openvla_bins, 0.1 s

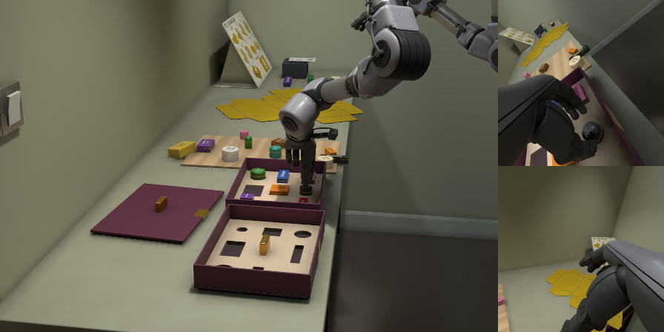R 358 -401 2162, -56 76 33, -43 -61 66, 96, tips 15 -12 123, 26 105 124, 5 106 125, -16 106 122, -40 102 103. L 144 31 1781, 0 94 34, -15 34 -93, 42, tips 15 -19 124, 23 -75 125, 5 -75 125, -11 -41 65, -27 -38 58. Base. Camera 676, 0 -94 -33

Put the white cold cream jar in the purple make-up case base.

128 128 128 128 128 128 255 128 128 128 128 128 128 128 128 128 128 128 128 128 128 128 120 118 137 128 120 125 156 128 130 128 128 126 128 128 126 128 128 128 128 128 128 128 128 128 128
